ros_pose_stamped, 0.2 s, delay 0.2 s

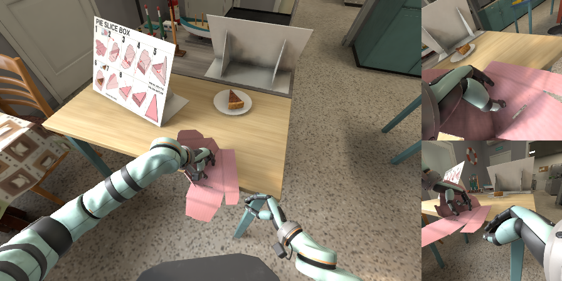R 313 -146 2, 39 73 -57, 92 -32 21, 3, tips 13 32 104, 18 47 105, 3 47 105. L 434 -41 14, -19 -28 -94, -83 55 0, 25, tips 14 -13 105, 13 -66 105, 5 -37 62. Base. Head -6 45. Camera 137 -9 556, 61 -7 -79, -10 -99 1
right_pose: {position: {x: 0.3126, y: -0.1463, z: 0.0023}, orientation: {x: -0.693, y: -0.552, z: -0.425, w: 0.185}}
right_gripper: {position: 0.0028}
right_thumb: {thumb_x: 0.0127, thumb_y: 0.0318, thumb_z: 0.1040}
right_index: {index_x: 0.0178, index_y: 0.0471, index_z: 0.1051}
right_middle: {middle_x: 0.0034, middle_y: 0.0474, middle_z: 0.1050}
left_pose: {position: {x: 0.4340, y: -0.0414, z: 0.0140}, orientation: {x: 0.467, y: -0.868, z: 0.080, w: 0.150}}
left_gripper: {position: 0.0254}
left_thumb: {thumb_x: 0.0137, thumb_y: -0.0131, thumb_z: 0.1046}
left_index: {index_x: 0.0133, index_y: -0.0656, index_z: 0.1054}
left_middle: {middle_x: 0.0048, middle_y: -0.0366, middle_z: 0.0624}
base: {forward: 0.0000, left: 0.0000, turn_left: 0.000}
head: {pan: -0.105, tilt: 0.784}

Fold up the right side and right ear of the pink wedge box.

right_pose: {position: {x: 0.3314, y: -0.1197, z: -0.0017}, orientation: {x: -0.694, y: -0.552, z: -0.424, w: 0.185}}
right_gripper: {position: 0.0041}
right_thumb: {thumb_x: 0.0126, thumb_y: 0.0312, thumb_z: 0.1043}
right_index: {index_x: 0.0178, index_y: 0.0480, index_z: 0.1054}
right_middle: {middle_x: 0.0034, middle_y: 0.0479, middle_z: 0.1051}
left_pose: {position: {x: 0.4327, y: -0.0410, z: 0.0058}, orientation: {x: 0.469, y: -0.867, z: 0.079, w: 0.150}}
left_gripper: {position: 0.0262}
left_thumb: {thumb_x: 0.0126, thumb_y: -0.0126, thumb_z: 0.1047}
left_index: {index_x: 0.0130, index_y: -0.0650, index_z: 0.1050}
left_middle: {middle_x: 0.0048, middle_y: -0.0360, middle_z: 0.0624}
base: {forward: 0.0000, left: 0.0001, turn_left: 0.000}
